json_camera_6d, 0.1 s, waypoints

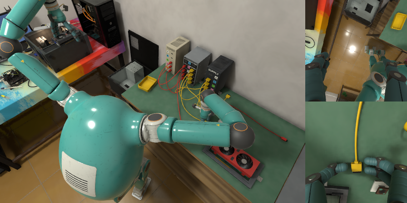R 313 127 1051, 15 65 74, 54 -68 49, 34, tips 0 -26 130, 12 25 130, -12 25 131. L -461 -350 936, 4 62 79, 91 30 -28, 126, tips 0 75 145, 12 -74 147, -12 -74 147. Base. Camera 1722, -4 -62 -79
{"right": {"position": [0.313, 0.127, 1.051], "rotation": [-0.828, -0.327, 0.456, 0.540, -0.682, 0.493], "gripper": 0.034, "thumb": [0.000, -0.026, 0.130], "index": [0.012, 0.025, 0.130], "middle": [-0.012, 0.025, 0.131]}, "left": {"position": [-0.461, -0.350, 0.936], "rotation": [0.410, -0.729, 0.548, 0.911, 0.299, -0.284], "gripper": 0.126, "thumb": [0.000, 0.075, 0.145], "index": [0.012, -0.074, 0.147], "middle": [-0.012, -0.074, 0.147]}, "base": [0.000, 0.000, 0.000]}

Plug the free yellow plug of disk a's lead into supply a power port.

{"right": {"position": [0.314, 0.132, 1.056], "rotation": [-0.828, -0.328, 0.456, 0.541, -0.682, 0.492], "gripper": 0.034, "thumb": [0.000, -0.026, 0.130], "index": [0.012, 0.025, 0.131], "middle": [-0.012, 0.026, 0.131]}, "left": {"position": [-0.462, -0.350, 0.937], "rotation": [0.410, -0.729, 0.548, 0.911, 0.299, -0.284], "gripper": 0.126, "thumb": [0.000, 0.075, 0.145], "index": [0.012, -0.074, 0.147], "middle": [-0.012, -0.074, 0.147]}, "base": [0.000, 0.000, 0.000]}
